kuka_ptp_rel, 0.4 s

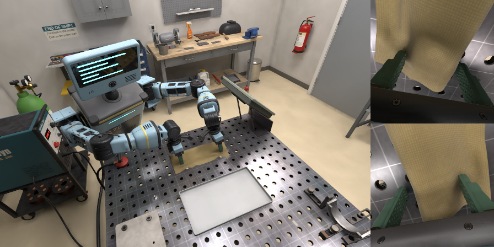R joints 131 -6 -99 71 -81 79 10, 515 116 22, 5 7 -100, 91 -41 2, 76. L joints 129 44 -98 83 84 -90 -74, 611 329 21, 8 18 -98, -91 40 0, 76. Torso joints 329. Base. Camera 1079 -277 807, -60 49 -63, 68 73 -8

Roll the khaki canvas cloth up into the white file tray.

R: PTP_REL {A1 -0.49, A2 -0.12, A3 -0.32, A4 -0.15, A5 -0.29, A6 -0.33, A7 -0.05}
R: GRIP(68.5)
L: PTP_REL {A1 -0.54, A2 0.08, A3 -0.02, A4 0.01, A5 -0.35, A6 0.63, A7 0.07}
L: GRIP(68.5)
